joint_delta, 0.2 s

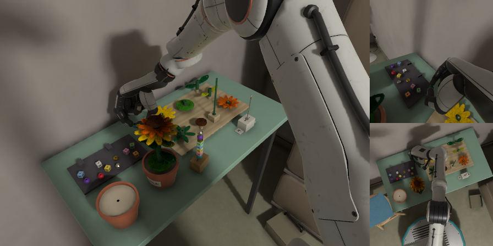R joints 22 49 80 -109 -62 117, 715 -80 822, -16 30 -94, 87 49 1, 0, tips 24 50 155, 26 80 157, 9 63 95, -14 59 85, -30 58 77. Torso joints 497. Base. Camera 156 181 1368, 57 -48 -67, -65 -76 -2

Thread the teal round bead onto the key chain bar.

R543458530501490515499t501505498i501495498m500500498r500501497l500501498 B500500500
